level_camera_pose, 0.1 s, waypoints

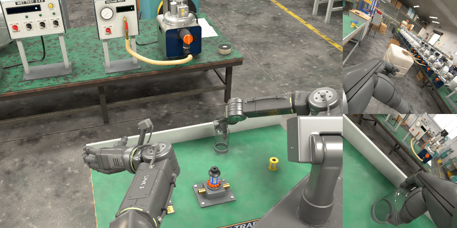R 166 966 1232, 0 100 0, -30 0 95, 50, tips 14 5 105, 18 68 105, 3 69 105, -10 65 102, -23 66 92. L -181 612 748, -27 34 90, 95 -8 32, 81, tips 13 10 103, 18 -89 104, 3 -89 105, -11 -90 102, -24 -88 86. Base. Camera 1058, -2 57 82, 100 3 0
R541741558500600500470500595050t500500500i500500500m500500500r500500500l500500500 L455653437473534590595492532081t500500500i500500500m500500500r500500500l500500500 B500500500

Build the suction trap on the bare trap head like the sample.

R537724538500600500441500581035t499517498i499492499m501489498r500496499l500498500
